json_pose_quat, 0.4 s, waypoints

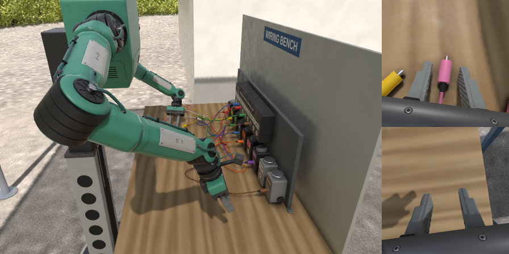R 431 -453 174, 42 0 -91, 0 -100 0, 36. L 269 448 16, -18 -69 -70, -97 25 1, 36. Base. Camera 280 -1105 755, 6 90 -44, 100 -7 -2
{"right": {"position": [0.431, -0.453, 0.174], "rotation": [0.001, 0.977, 0.003, 0.215], "gripper": 0.036}, "left": {"position": [0.269, 0.448, 0.016], "rotation": [0.307, 0.567, -0.728, 0.231], "gripper": 0.036}, "base": [0.000, 0.000, 0.000]}

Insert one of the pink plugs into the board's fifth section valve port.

{"right": {"position": [0.431, -0.452, 0.174]}, "left": {"position": [0.269, 0.446, 0.014], "rotation": [0.306, 0.568, -0.729, 0.231], "gripper": 0.000}}
